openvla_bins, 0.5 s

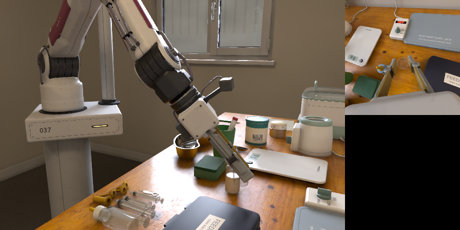R 148 113 583, 64 76 14, -6 23 -97, 36. Camera 333, 0 -97 -23

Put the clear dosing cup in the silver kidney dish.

88 81 154 128 119 126 61
